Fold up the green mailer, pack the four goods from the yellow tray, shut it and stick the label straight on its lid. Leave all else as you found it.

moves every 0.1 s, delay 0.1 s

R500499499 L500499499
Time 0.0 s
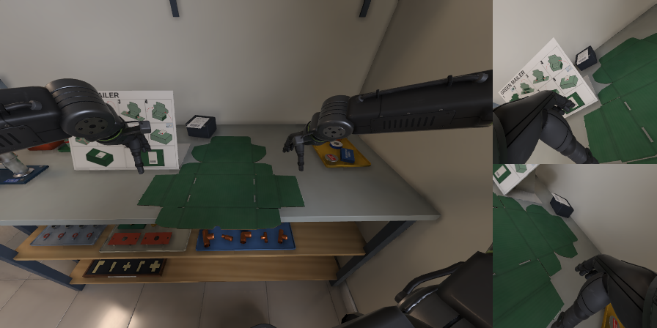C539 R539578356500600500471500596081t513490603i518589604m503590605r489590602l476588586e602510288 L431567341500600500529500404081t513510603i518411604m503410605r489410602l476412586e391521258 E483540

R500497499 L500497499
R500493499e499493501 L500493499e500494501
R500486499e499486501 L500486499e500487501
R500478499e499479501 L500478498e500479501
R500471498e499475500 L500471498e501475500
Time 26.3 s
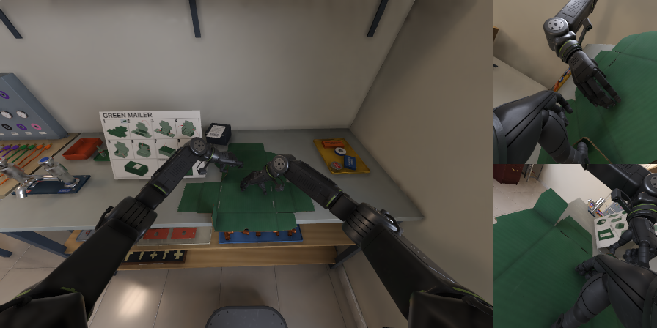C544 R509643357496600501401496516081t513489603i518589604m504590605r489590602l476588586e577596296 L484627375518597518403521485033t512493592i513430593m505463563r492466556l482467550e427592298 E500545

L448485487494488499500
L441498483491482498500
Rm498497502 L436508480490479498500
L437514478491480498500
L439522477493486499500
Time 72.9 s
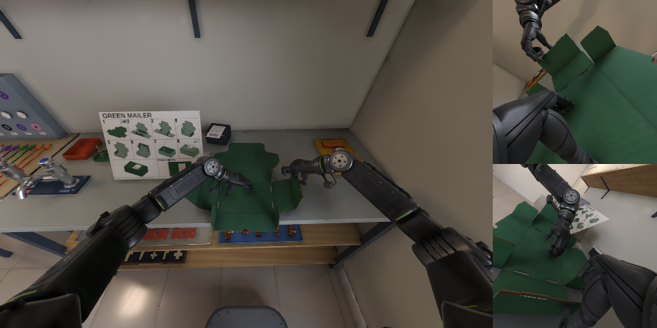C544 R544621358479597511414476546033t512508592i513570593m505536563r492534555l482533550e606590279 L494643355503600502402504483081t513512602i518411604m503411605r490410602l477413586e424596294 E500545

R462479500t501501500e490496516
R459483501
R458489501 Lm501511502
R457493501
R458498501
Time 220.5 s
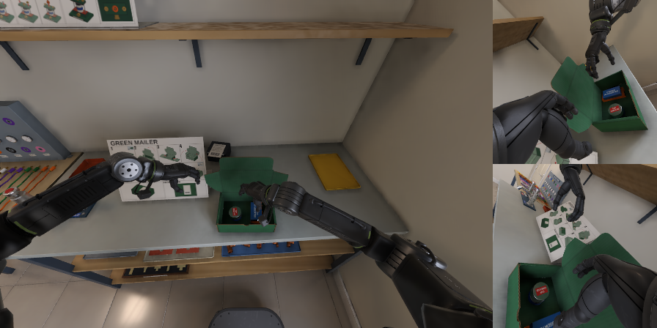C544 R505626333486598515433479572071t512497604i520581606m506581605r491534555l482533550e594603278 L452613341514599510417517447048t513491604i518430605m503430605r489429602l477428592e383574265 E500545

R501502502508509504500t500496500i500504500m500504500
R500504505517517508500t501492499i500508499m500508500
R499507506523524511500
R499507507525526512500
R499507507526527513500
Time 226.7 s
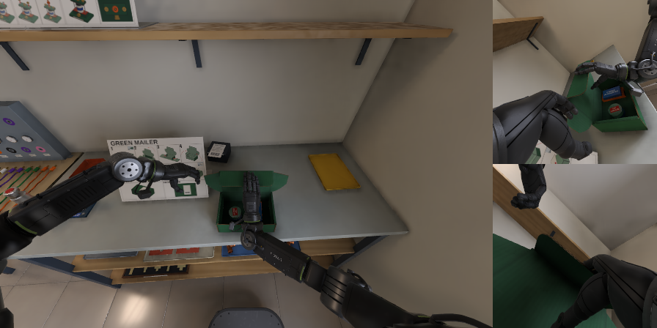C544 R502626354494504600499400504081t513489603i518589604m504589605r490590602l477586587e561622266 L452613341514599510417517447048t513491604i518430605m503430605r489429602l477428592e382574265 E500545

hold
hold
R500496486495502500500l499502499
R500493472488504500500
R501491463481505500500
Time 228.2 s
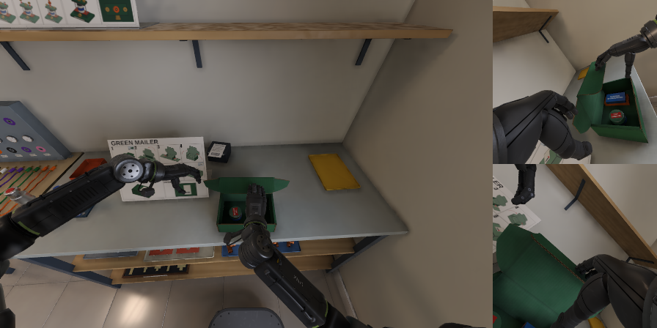C544 R508626333497582558503442582081t513489603i518590604m505593604r490590602l476588586e568627243 L454614342528596499431519430048t513491604i518430605m503430605r489429602l477428592e384576266 E500545

R543503504478478518500m498494501e576474518 L507505503481475480500
R544503506478478519500i500501500m497493502 L507506503481475480500
R542501508478480520500m497493502 L506506503482475480500
R537499509479488522500 L506506502482475481500
R533497510481498524500m500501500r498499501 L506506501482475481500
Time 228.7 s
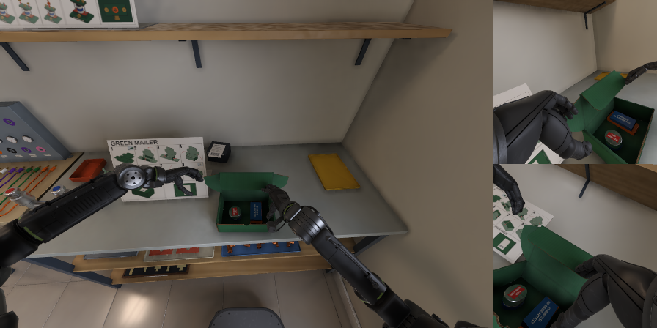C544 R523628334462590523485470594081t513489603i517588605m502587606r490590602l476588586e598613251 L456617343557582490467511406048t513491604i518430605m503430605r489429602l477428592e383578263 E500545

R526496509482509525500m501503499 L506505500481475480500
R520496508482515525500 L506506500481475480500
R515496508482518525500 L506506500481475480500
R512496509482519524500 L506506500482475480500
R512496509482520524500 L507506501482475480500
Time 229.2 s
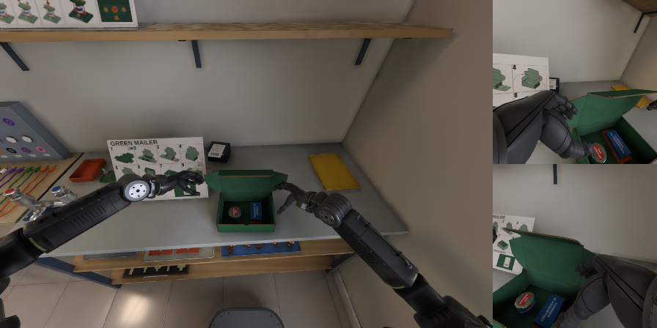C544 R532626337433573508506494600081t513489603i517588605m503589605r489590602l476588586e602611249 L460619344581559496504488401048t513491604i518430605m503430605r489429602l477428592e383581261 E500545

R511496509482520524500 L507506500482475480500
R511496509482520524500 L508506500481475480500
R511496508482519524500 L508506499481475480500
R511496508482519524500 L508506499481475480500
R511497507482519524500 L507506499482476481500
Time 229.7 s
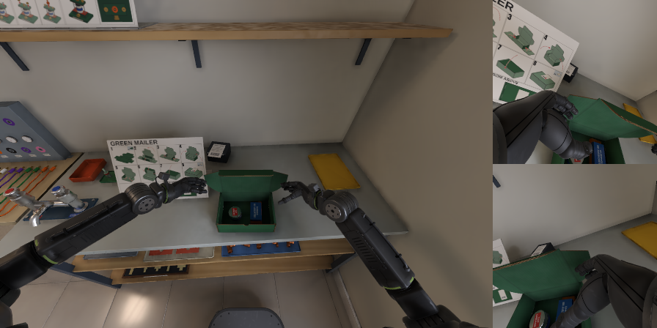C544 R536624342413548514530528591081t513489603i517588605m503590605r489590602l476588586e596615246 L463621345593534515530456415048t513491604i518430605m503430605r489429602l477428592e386590257 E500545

R510497507482520524500 L505503500487483487500
R509497506483519523500 L503501500493491493500
R506497505488513516500 L501500499
hold
hold
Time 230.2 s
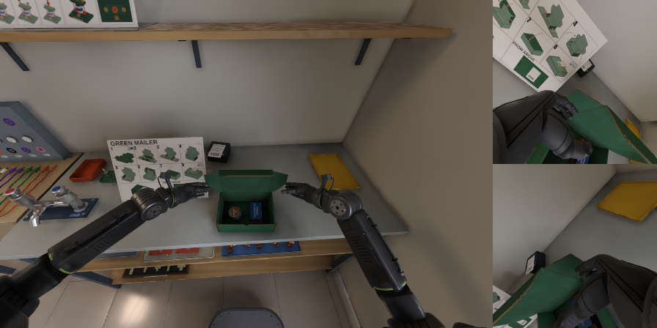C544 R539622345407524528537559572081t513489603i517588605m503590605r489590602l476588586e590619245 L465622345593524528537440429048t513491604i518430605m503430605r489429602l477428592e389595255 E500545

hold
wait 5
Lt503498501i500497500m500499500
Lt524486500i501484498m500490502r500497500
Lt542466489i503468491m500469499r499488500l498494498
Lt542448474i504461483m500453488r498470495l494482492
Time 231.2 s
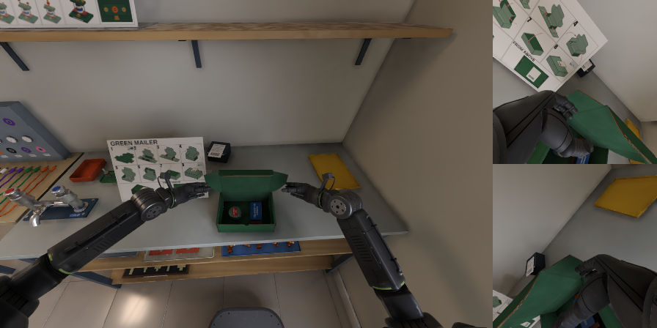C544 R539622346407524529537559571081t513489603i517588605m503590605r489590602l476588586e590619245 L465622345593524528537440429050t527485606i518421605m503424607r489428602l477428592e389595255 E500545

Lt518440462i503470483m500454480r496457483l491476487
Lt494451466i502484488r497464481l492479485
Lt486472480i501492493m500489491l495487489
Lt492489492i501494494m500496496r499492493
Lt494496498r500497497l499496495
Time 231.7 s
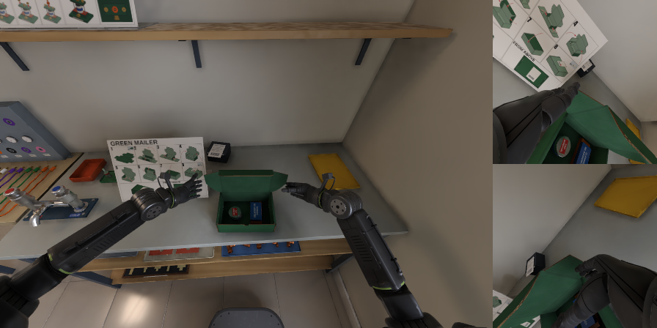C544 R539622346407524529537559571081t513489603i517588605m503590605r489590602l476588586e590619245 L465622345593524528537440429025t551416563i522383585m503373588r485381584l467400575e389595255 E500545

Rt504503501i501503499 Lt496498500
Rt528520502i502512495m500507499r500503499
Rt547546491i503520489m500517496r499510496l498503498
Rt545568474i504524483m501532486r498523488l495508494
Rt514575461i504523481m501530483r497526483l492513488
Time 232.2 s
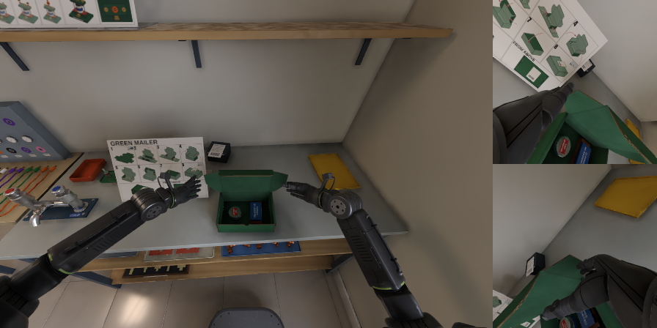C544 R539622346407524529537559571072t551517602i519601598m503602603r489597600l475589585e590619245 L465622345593524528537440429025t547413563i522380582m503371586r485378582l466397571e389595255 E500545

Rt490557467i502515486m501516490r497516488l493512488
Rt482531481m500507494r498508493
Rt490511493i500503496m500504496r499505495l498503496
Rt492504499m500504496
R497501510 L503500510
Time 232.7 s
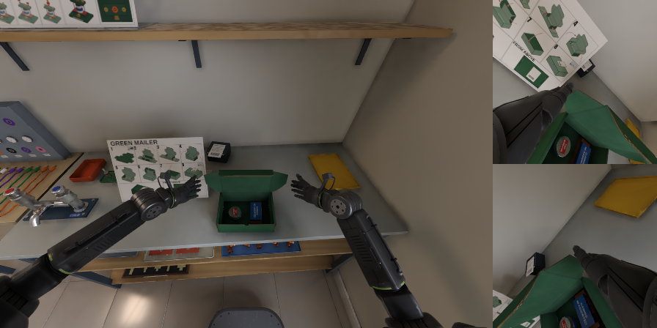C544 R539622346407524529537559571025t551585563i522618585m504627587r485620584l467603572e590619245 L465622345593524528537440429025t547413563i522380582m503371586r485378582l466397571e389595255 E500545

R493503529 L507503528
R488505543t499501499 L511504542
R486505546 L514505546
R485504536 L514504536
R485501519 L515501519e516506520
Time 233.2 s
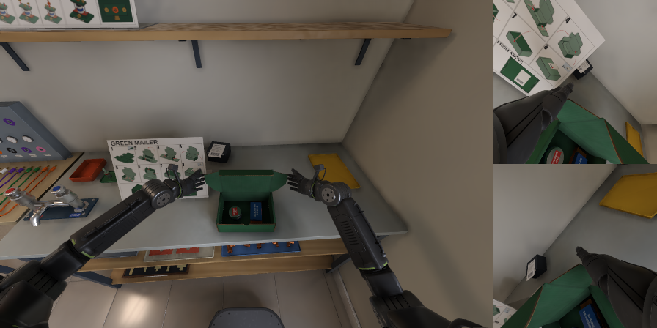C544 R535624359407524528537560571024t547587562i522618585m504629586r485621582l467603572e584619259 L468623359593524528537440429025t547413563i522380582m503371586r485378582l466397571e397599266 E500545

R488499505 L512499505
R493497498 L508498498
Ll500500501
Ll501502503
Ll500501501
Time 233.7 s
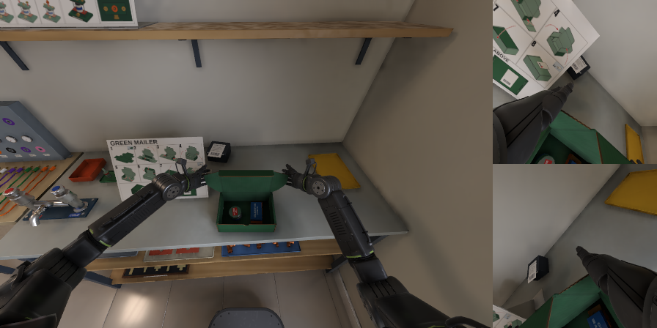C544 R532623362407524529538559571024t547587562i522618584m504629586r485621582l466604570e581619261 L472623362593524528537440429025t547413563i522380582m503371586r485378582l466395570e399600269 E500545

Ll501502502
hold
R499499498
R497500496l500499502 L503499496
R495500494 L506499494
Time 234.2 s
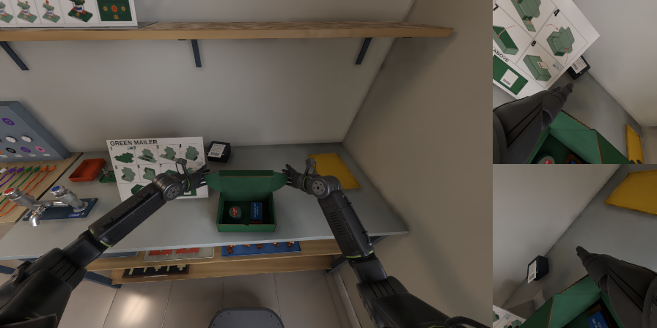C544 R531623362407524529538559571024t547587562i522618584m504629586r485621582l466605570e581619261 L472623362593524528537440429025t547413563i522380582m503371586r485378582l466396570e399600269 E500545

R493500491500501500500l500498503 L508499491500499500500
R493500489500502499500r500500499l501496504 L508500489500498501500l500502503
R493500487500502499500l501496505 L509500487500498501500
R492501486500503498500 L509500486500497502500
R490500486500503498500 L510500486500497502500r499501501l501504506
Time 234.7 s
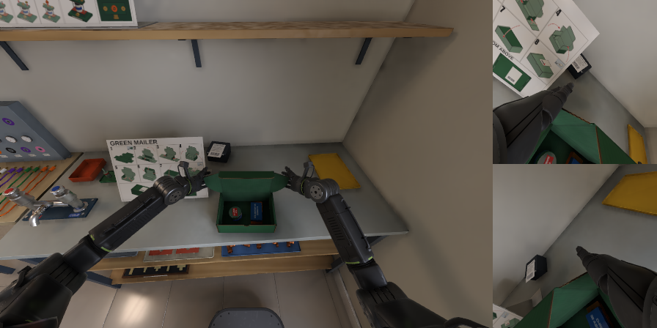C544 R530624358409527531541558570024t547587562i522619584m504629586r485622581l466606568e580621257 L474624358591527531541441430025t547413563i522380582m503371586r486377581l466394567e400602266 E500545

R489500487500503498500r499501500l502495507 L511501486501497501500m500503503l501505506
R488501487500503499500l502494508 L513501486500497501500r499502502l501505507
R487501487500503499500r499499502l502494507 L514501486500497501500m501502501
R487500487500503499500r500499502l502493507e491504491 L514500487500497502500m500498497r500501502l502505506
R486500487500503499500r500498502l502494506e491504492 L515500487501497501500r500501502l502505506
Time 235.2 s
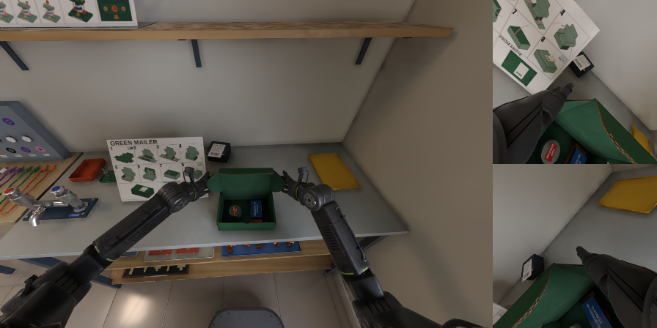C544 R525625353412531536547557568024t547587562i522619584m504629586r485623581l466602573e577623253 L478624353588531535547443432024t547413563i522380582m504373588r485378582l466397572e403606263 E500545

R485500488500502499500l502497503 L516500488501498501500m500498498r500501501
R484500489500502499500 L517500490500498501500r500501501l502502502
R485499491l501500500 L517499491
R484499492r500500499l501501499 L517499492l502502502
R484499493i501502497r500501498 L517499493500499500500
